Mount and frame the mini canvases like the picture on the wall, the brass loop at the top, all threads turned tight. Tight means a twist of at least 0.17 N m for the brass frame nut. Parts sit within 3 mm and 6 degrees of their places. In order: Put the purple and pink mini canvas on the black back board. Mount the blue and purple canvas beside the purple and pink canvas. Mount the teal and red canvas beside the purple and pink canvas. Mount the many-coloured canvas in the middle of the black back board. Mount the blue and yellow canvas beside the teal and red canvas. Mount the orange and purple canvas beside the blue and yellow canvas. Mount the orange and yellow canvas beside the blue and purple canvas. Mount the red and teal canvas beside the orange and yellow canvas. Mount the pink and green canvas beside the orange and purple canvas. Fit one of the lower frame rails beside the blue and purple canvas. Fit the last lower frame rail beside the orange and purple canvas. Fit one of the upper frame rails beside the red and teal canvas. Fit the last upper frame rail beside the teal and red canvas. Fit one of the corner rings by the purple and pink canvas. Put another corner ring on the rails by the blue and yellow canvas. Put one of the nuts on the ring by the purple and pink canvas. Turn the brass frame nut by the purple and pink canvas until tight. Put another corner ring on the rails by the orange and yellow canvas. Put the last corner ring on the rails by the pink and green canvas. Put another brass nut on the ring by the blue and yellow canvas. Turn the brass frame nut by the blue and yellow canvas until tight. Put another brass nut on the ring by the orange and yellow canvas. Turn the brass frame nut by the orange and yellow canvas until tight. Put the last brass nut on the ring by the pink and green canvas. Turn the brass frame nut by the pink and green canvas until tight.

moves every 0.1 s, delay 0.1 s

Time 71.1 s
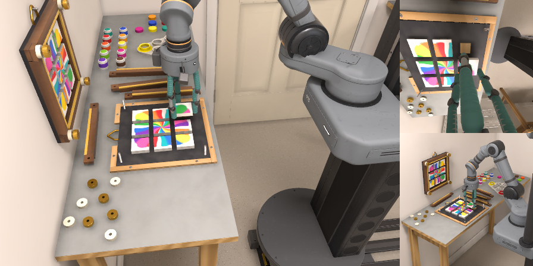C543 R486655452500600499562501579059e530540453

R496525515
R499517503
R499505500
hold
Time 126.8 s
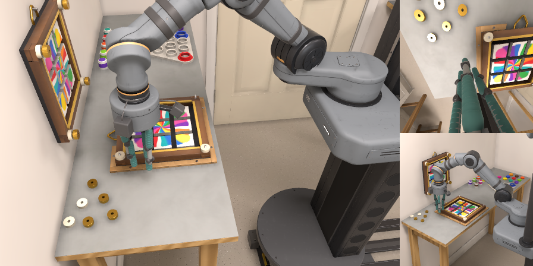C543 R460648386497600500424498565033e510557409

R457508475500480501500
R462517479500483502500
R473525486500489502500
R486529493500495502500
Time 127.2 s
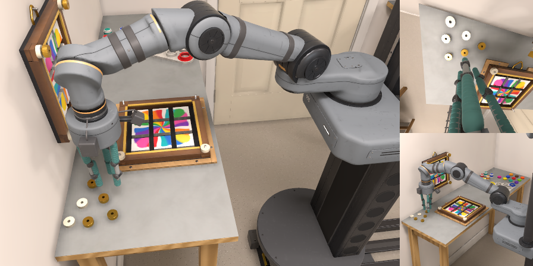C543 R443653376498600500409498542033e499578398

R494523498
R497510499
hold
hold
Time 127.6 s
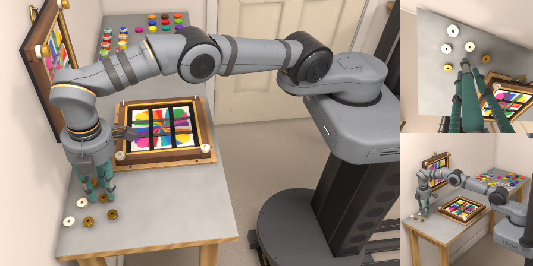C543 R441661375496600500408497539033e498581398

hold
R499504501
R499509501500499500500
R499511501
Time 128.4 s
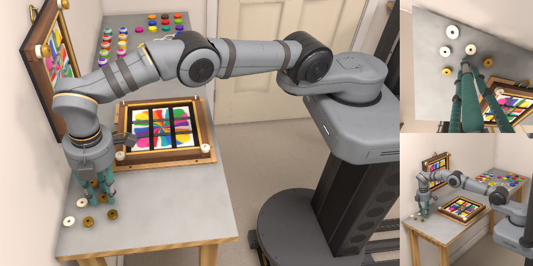C543 R441666375496600500408497538033e497584398

hold
R500500500500500500480
hold
R500501500
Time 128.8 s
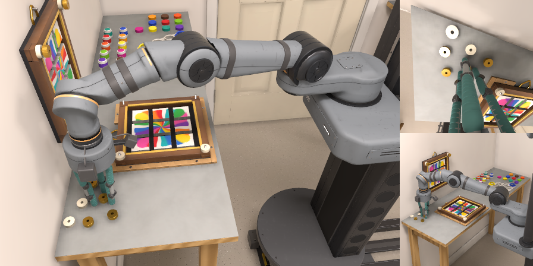C543 R441666375496600500408496539029e497584398

hold
hold
hold
hold
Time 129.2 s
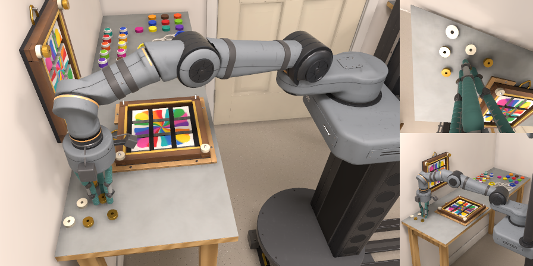C543 R441666375496600500408496538022e497584398

hold
R500485500
R501470501500498500500
R504462508501489500500
R506465517501478499500
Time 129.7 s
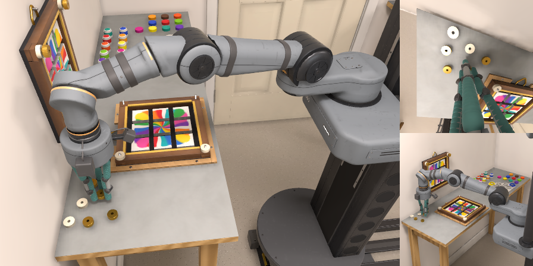C543 R441658376496600500407496535022e499578399

R506477526501466498500
R506491532502457498500
R506498534502453499500
R506500534501452499500
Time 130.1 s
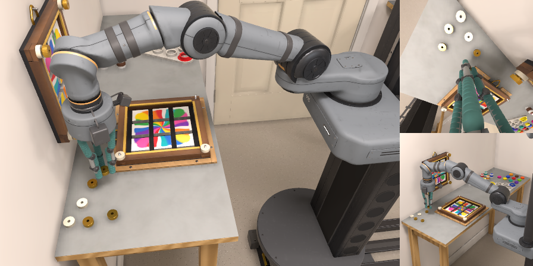C543 R443650388498600501402498481022e501568409

R507500534501452499500
R506501533500454499500
R505506526500464499500
R503512518501475499500
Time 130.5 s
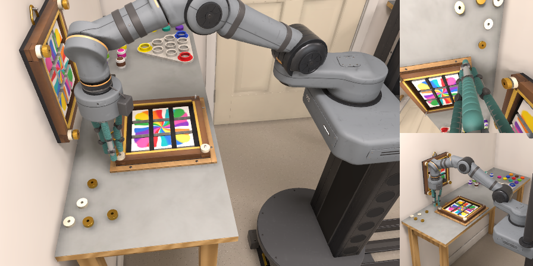C543 R446650402499600500437499423022e502563419

R502509508501487499500
R501503502
hold
hold
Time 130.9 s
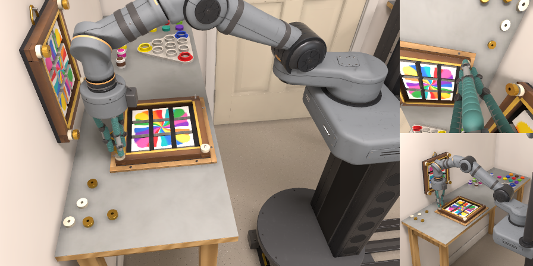C543 R447653405500600501451501413022e502564420

R499501500
R499504500500500501500
R499505500
R500504500
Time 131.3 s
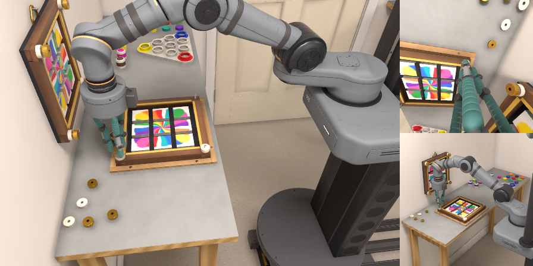C543 R447654405499600501450500413022e502564420

R500504500
R500504500
R500503500
R500502500
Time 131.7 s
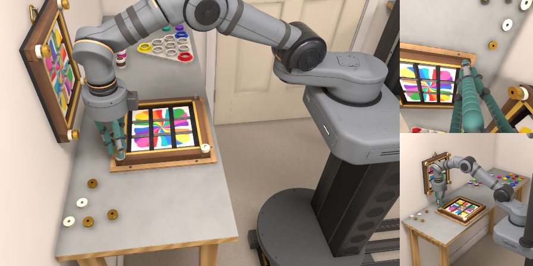C543 R447656405499600500450500413022e502565420

hold
R500500500
hold
hold
hold
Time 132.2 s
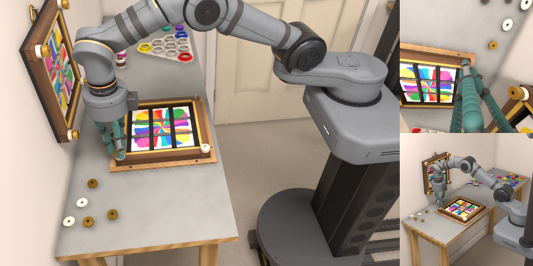C543 R447656405499600501450500413022e502565420

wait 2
R500500500500501500500
R500501500500517500500
R500501500500537500500
R500501500500547500500
R500501500500549500500
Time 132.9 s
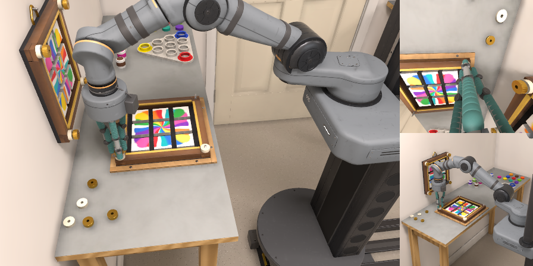C543 R447656405499600501423500437022e502564420

R500501500500550500500
R499502500500550500500
R499501500500549500500
R499501500500550500500
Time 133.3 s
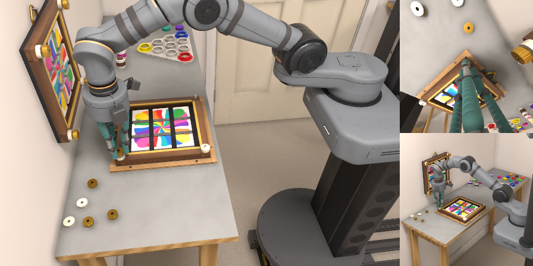C543 R447656405499600501400499507022e502564419

R499501500500550500500
R499501500500550500500
R499501500499550500500
R499501500499550501500
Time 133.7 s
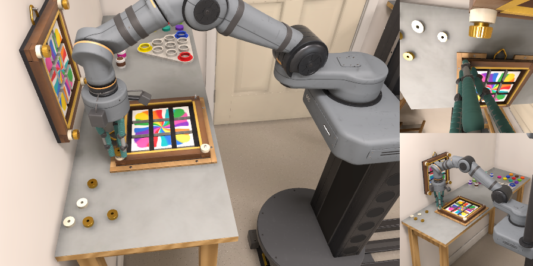C543 R447656405500600501432499574022e501563418

R499501500500549501500
R499501500500550500500
R499501500500550500500
R499501500500550500500
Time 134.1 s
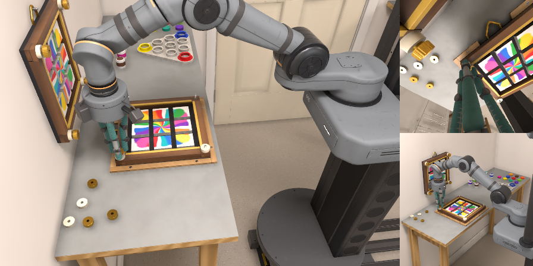C543 R447656405500600501501499600022e502562416

R499501500500549500500
R499501501500550501500
R499501501500550501500
R499501501500550500500
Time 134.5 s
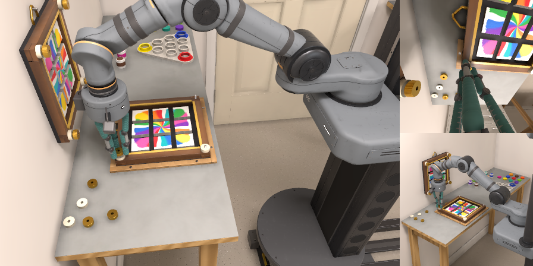C543 R447656405499600501570500572022e502562415

R499501501500550500500
R499501501500550501500
R499501501500549501500
R499501501500549500500
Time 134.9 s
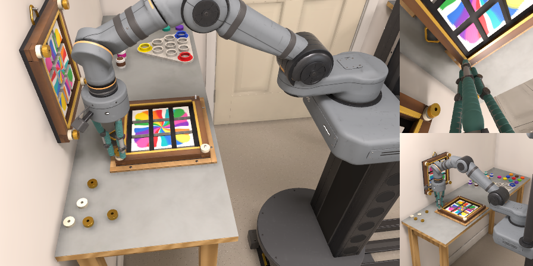C543 R447656405499600501600501504022e502562413

R499501501500537500500
R499501501500517501500
hold
hold
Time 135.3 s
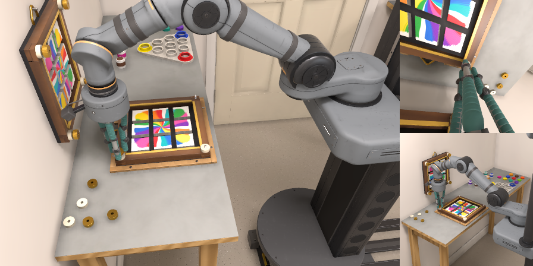C543 R447656405499600501593501462022e502562412

R500500500500500500500
hold
hold
hold
R499501500500491500510
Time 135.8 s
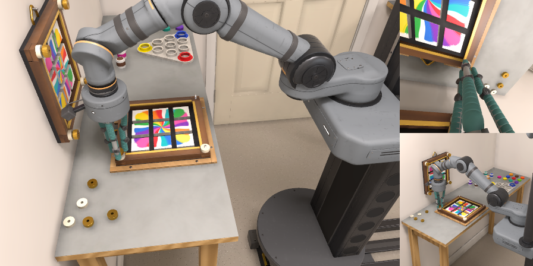C543 R447656405499600501592501462022e502562412

R499501500500481500509
R500501500500465500500
R501500500500450500500
R500500499500443500500
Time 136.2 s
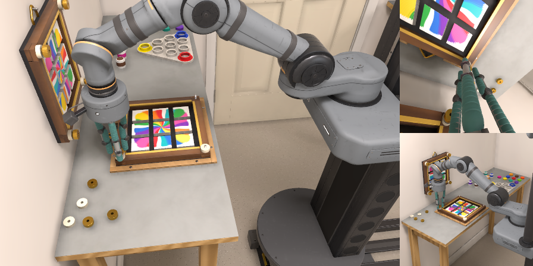C543 R447656405499600501600501501031e502562413

R500500499500442500500
R500500500500443500500
R500500500500443500500
R500500500500442500500
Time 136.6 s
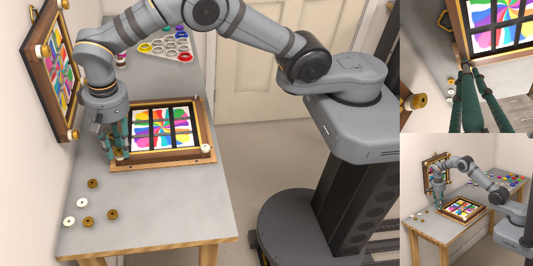C543 R447656405499600501564500577031e502562415

R500500500500442500500
R500500500501443500500
R500500500501443499500
R501500500500442499500
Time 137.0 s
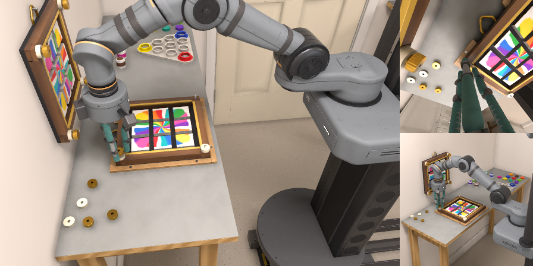C543 R447656405499600501482499598031e501563416

R500500500500442500500
R500500500500442500500
R500500500500443500500
R500500500500443500500
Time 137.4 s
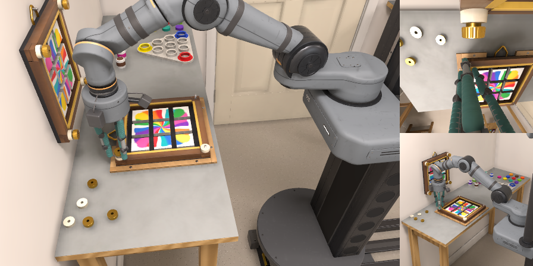C543 R447656405499600501413499549031e502563418

R500500501500442500500
R500500500501442500500
R500500500501443500500
R500500499500443500500
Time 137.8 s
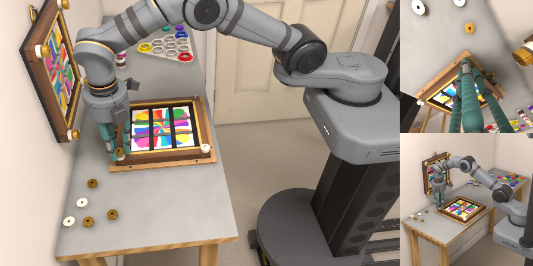C543 R447656405499600501407499464031e502564419

R500500500500448500482
R500500500500474500500
R500500500500505500500
R500500501500533500500
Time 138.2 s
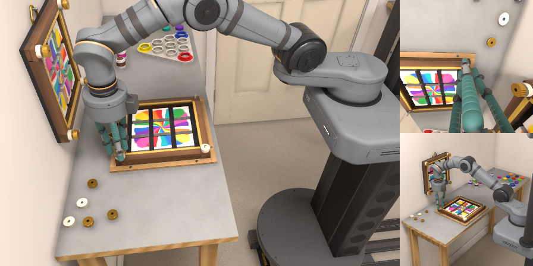C543 R447656405499600501438500421024e502564420

R499500500500550500500
R499500500500557500500
R499500500500558500500
R499500500500558500500
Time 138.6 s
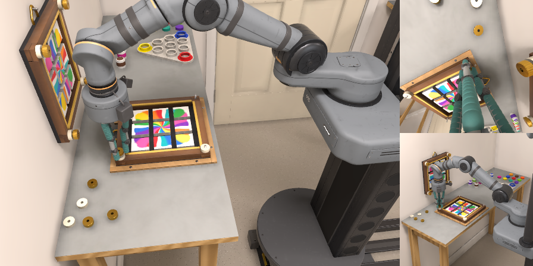C543 R447656405499600501401500484022e501564418

R499500500500557500500
R499500500500557501500
R499500500499558501500
R500500500499558500500
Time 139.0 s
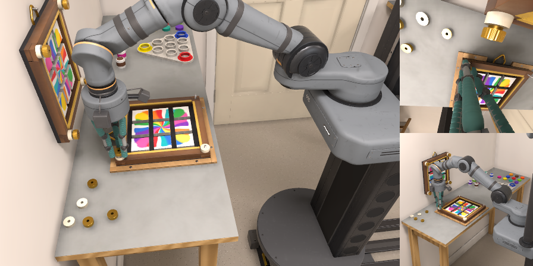C543 R447656405499600501424499565022e501563417

R500500500500558500500
R500500500500558500500
R500500500500557500500
R500500500500557500500
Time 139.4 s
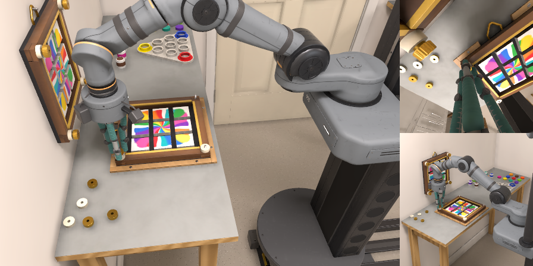C543 R447656405500600501501499600022e501563415

R500500500500558501500
R500500500500558501500
R500500500499558500500
R500500500499558500500
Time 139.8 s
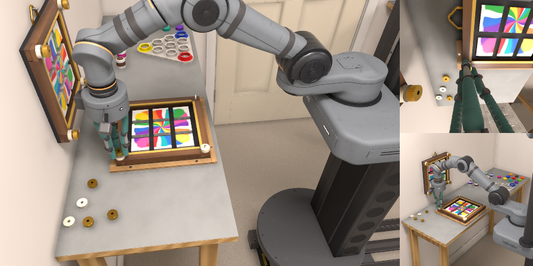C543 R447656405499600501578500563022e502562414

R500500499500557500500
R500500499500557500500e500500499
R500500499500554501500
R500500499500533500500
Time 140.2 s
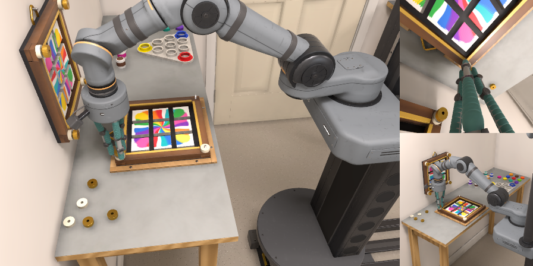C543 R447656405500600501598501482022e502562413

R500500499500511500500
hold
hold
R500500499500492500510
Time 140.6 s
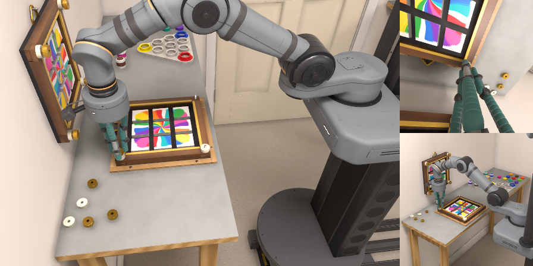C543 R447656405500600501593501463022e502562412

R500500499500482500509
R500500500500465500500
R500500501500450500500
R500500501500444500500
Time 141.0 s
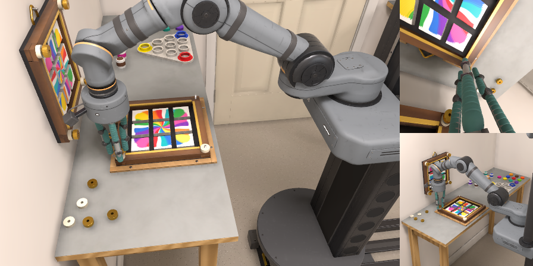C543 R447656405499600501600501501031e502562413

R500500500500443500500
R500500500500442500500
R500500500500442500500
R500500500500443500500
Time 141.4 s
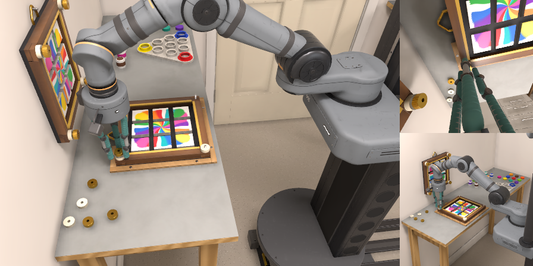C543 R447656405499600501563500577031e502562415

R500500500500443500500
R500500500500442499500
R500500500501442499500
R500500500500443500500
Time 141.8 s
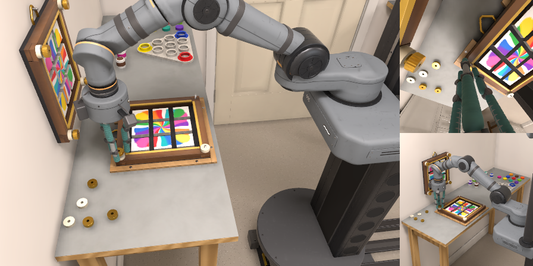C543 R447656405500600501481499598031e501563417

R500500500500443500500
R500500501500442500500
R500500500500442500500
R500500500500443500500
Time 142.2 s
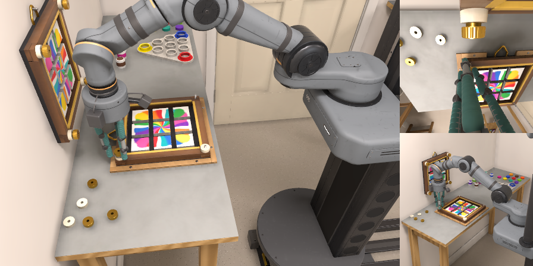C543 R447656405499600501413499549031e502563418

R500500500501443500500
R500500500501442500500
R500500500500442500500
R500500500500443500500
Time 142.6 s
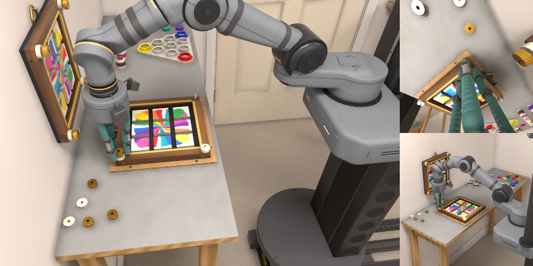C543 R447656405499600501407499464031e502564419

R500500501500448500482
R500500499500474500500
R500500500500506500500
R500500500500533500500
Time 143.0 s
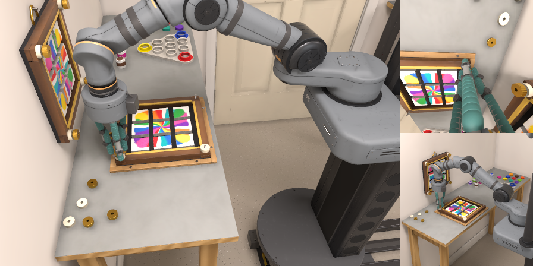C543 R447656405499600500438500421023e502564420

R500500500500550500500
R500500500500557500500
R500500500500558500500
R500500500500557500500
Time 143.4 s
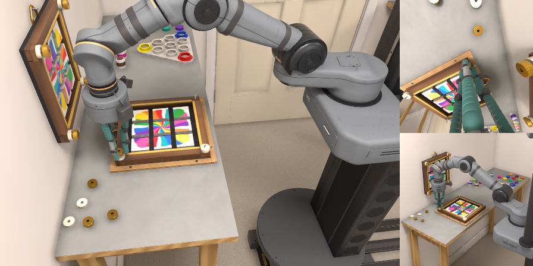C543 R447656405499600501401499484022e502563418

R500500500499557500500
R500500500499558500500
R500500500499558500500
R500500500499558500500
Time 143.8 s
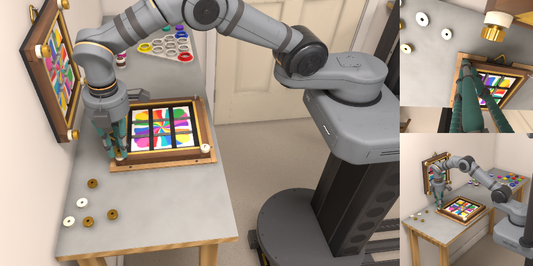C543 R447656405499600501424499565022e501563417

R500500500499558500500
R500500499500557500500
R500500499500557500500
R500500499500558501500
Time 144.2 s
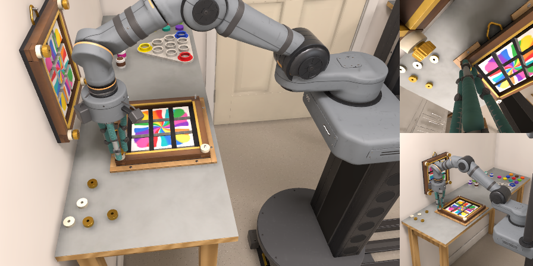C543 R447656405500600501501499600022e501563415

R500500499500558501500
R500500499499557501500
R499500499499557500500
R499500499500558500500
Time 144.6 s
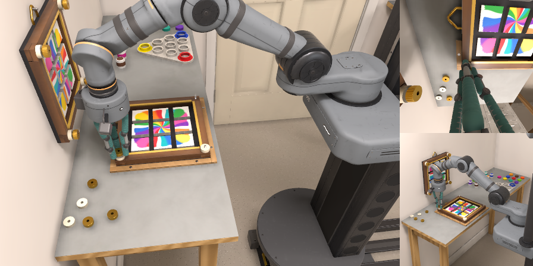C543 R447657405499600501577500563022e502562414

R499500499500558500500
R499500499500557501500
R499500499500553501500e501499499
R499500499500534501500
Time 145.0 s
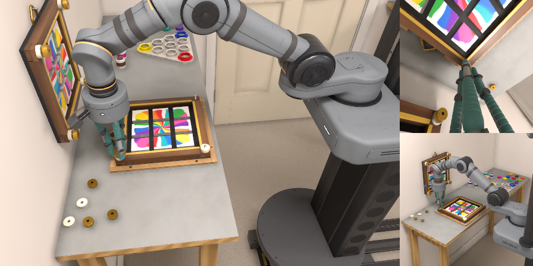C543 R447657405500600501598501482022e502562412

hold
hold
hold
R499500500500492500510
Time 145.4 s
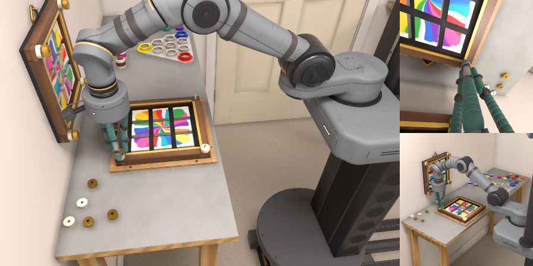C543 R447657405499600501593501463022e502562412

R499500500500481500509
R499501501500465500500
R500500501500450500500
R501500501500443500500
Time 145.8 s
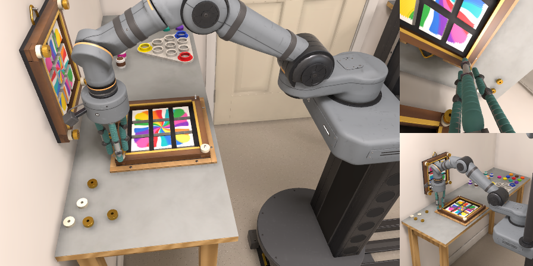C543 R447657405499600501600501501031e502562414

R500500500500442500500
R500500500500443500500
R500500500500443500500
R500500500500442500500
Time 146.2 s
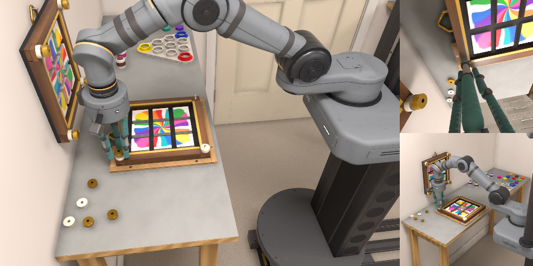C543 R447657405499600501564500577031e502562415

R500500500500442499500
R500500500500443499500
R500500500500443500500
R500500500500442500500
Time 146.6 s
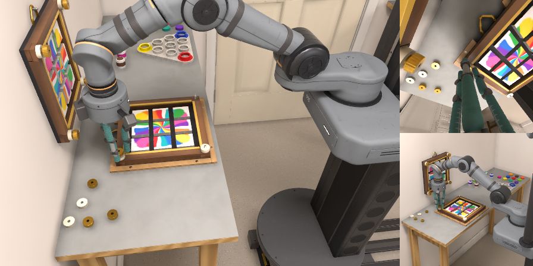C543 R447657405500600501482499598031e502563417

R500500500500442500500
R500500500500442500500
R500500500500442500500
R500500501501443500500
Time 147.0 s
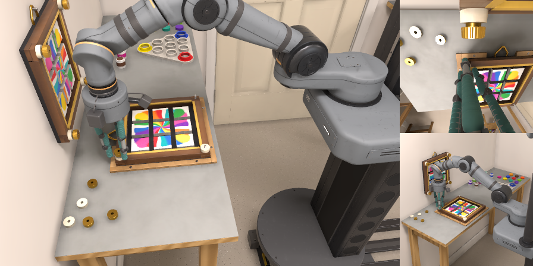C543 R447657405499600501408499538031e501563418

R500500500501443500500
R500500500500442500500
R500500500500442500500
R500500500500442500500
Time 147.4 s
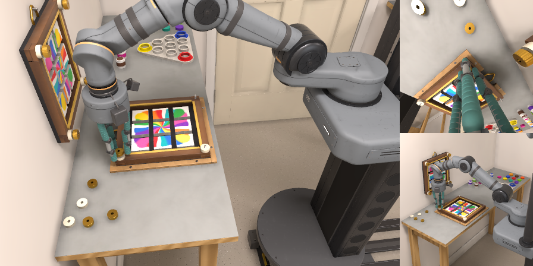C543 R447657405499600501407499464031e502564419

R500500500501448500482
R500500500501474500500
R500500500500505500500
R500500500499533500500
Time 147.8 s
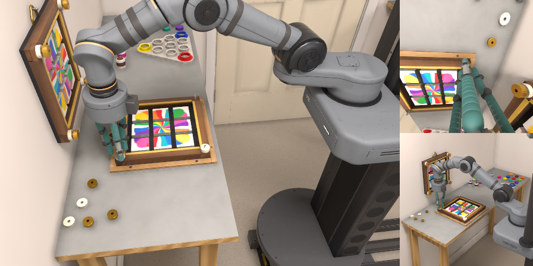C543 R447657405499600501439500421023e502564419

R500500500499551500500
R500500500500557500500
R500500500500558500500
R500500500500558500500
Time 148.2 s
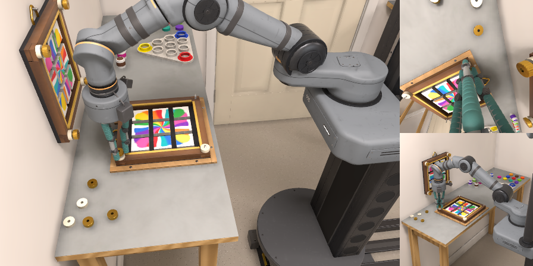C543 R447657405499600501401499483022e502563419

R500500500500557500500
R500500500499557500500
R500500500499558500500
R500500500499558500500
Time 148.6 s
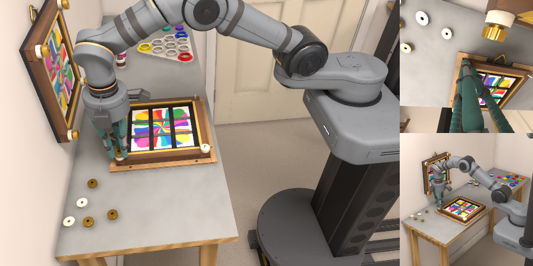C543 R447657405499600501424499564022e501563417

R500500500500558500500
R500500500500558500500
R500500501500558500500
R500500501500558500500
